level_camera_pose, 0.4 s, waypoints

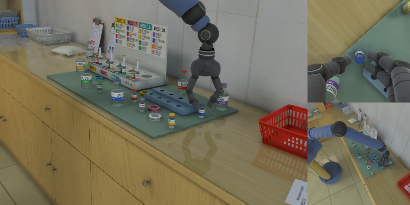R 208 470 1309, 1 100 0, -99 1 11, 31, tips 0 -28 176, 15 25 178, -15 25 178. Base. Camera 544, 1 34 94, 100 -4 0
R552618577501600500401501511031t500500500i500500500m500500500 B500500500

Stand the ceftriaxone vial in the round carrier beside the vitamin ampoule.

R552619577501600500401501512017t500507500i500492500m500492500
